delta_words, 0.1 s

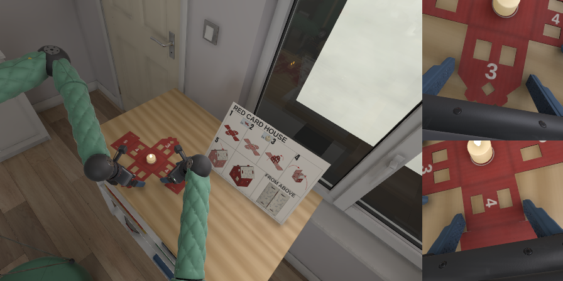R -62 848 536, -51 79 35, 57 0 82, 89. L -217 848 505, 28 87 41, 82 0 -57, 110. Camera 864, 10 76 65, 99 -12 0

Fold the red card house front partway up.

R up 1 tipnear 2 tipleft 1 close 6 L down 1 tipaway 0 open 1
